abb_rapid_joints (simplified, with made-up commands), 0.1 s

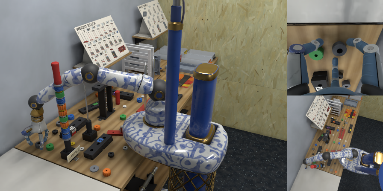R joints -24 69 4 56 -3 50 57, 631 288 33, 8 7 -99, 86 -51 3, 65, tips 0 -41 147, 35 20 147, -35 21 147. Torso joints 587. Base. Camera -401 1126 955, 39 -80 -46, -90 -44 0
MoveAbsJ [-24.1,68.6,4.1,55.9,-2.5,49.7,57.3], v10, fine, tool0;
g_MoveTo 65.0;
Set_thumb [0.0,-40.9,146.6];
Set_index [34.9,20.0,146.8];
Set_middle [-34.7,20.5,146.7];
Set_torso [586.7];
Set_base [0.0,0.0,0.0];

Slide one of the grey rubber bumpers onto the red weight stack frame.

MoveAbsJ [-24.1,69.6,4.1,55.5,-2.5,48.9,57.3], v80, fine, tool0;
g_MoveTo 66.1;
Set_thumb [0.0,-41.2,146.7];
Set_index [35.6,20.3,146.8];
Set_middle [-35.7,20.5,146.7];
